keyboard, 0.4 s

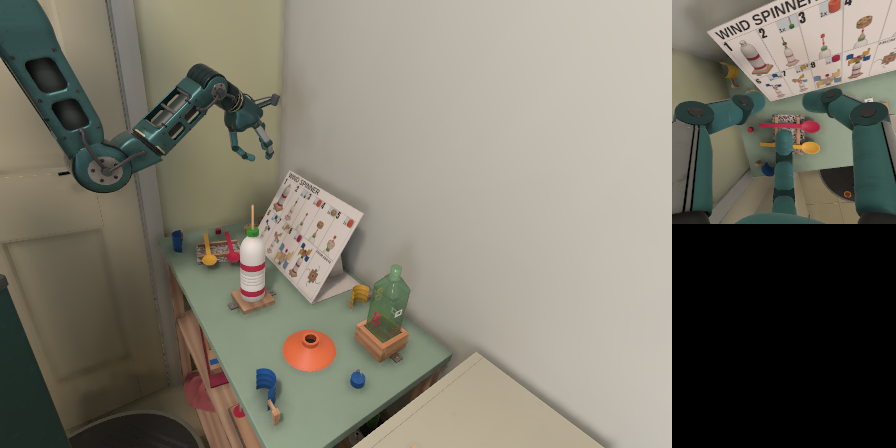R -184 230 897, 33 87 37, -11 43 -90, 41, tips 0 -29 152, 25 14 152, -25 14 153. Base. Camera 587, 5 43 90, 99 -11 0

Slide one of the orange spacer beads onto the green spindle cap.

> a27 r21 w84 k3 q12 l6 x1
